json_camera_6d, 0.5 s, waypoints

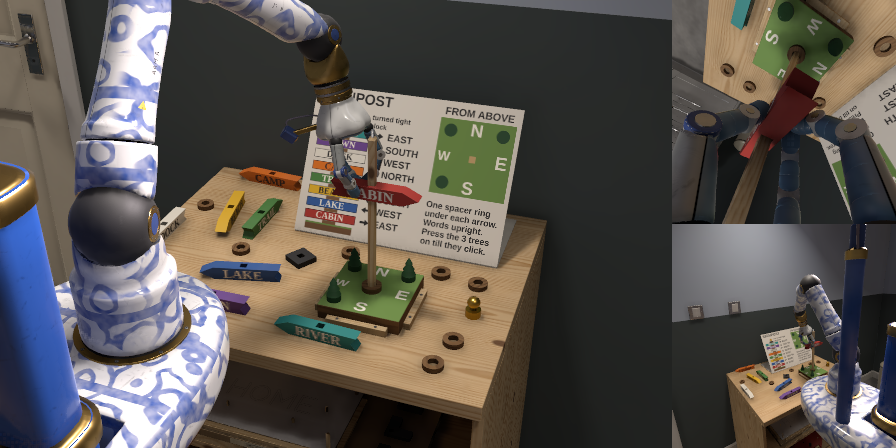R 39 -67 1435, 26 91 33, 39 -41 83, 16, tips 0 -23 147, 6 11 141, -5 11 141. Base. Camera 1666, -2 -86 -51
{"arm": {"position": [0.039, -0.067, 1.435], "rotation": [-0.883, 0.092, 0.460, 0.388, -0.409, 0.826], "gripper": 0.016, "thumb": [0.000, -0.023, 0.147], "index": [0.006, 0.011, 0.141], "middle": [-0.005, 0.011, 0.141]}, "base": [0.000, 0.000, 0.000]}

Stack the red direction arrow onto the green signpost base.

{"arm": {"position": [0.041, 0.026, 1.490], "rotation": [-0.883, 0.091, 0.460, 0.386, -0.413, 0.824], "gripper": 0.001, "thumb": [0.000, 0.004, 0.133], "index": [-0.010, -0.006, 0.128], "middle": [0.011, -0.006, 0.127]}, "base": [0.000, 0.000, 0.000]}
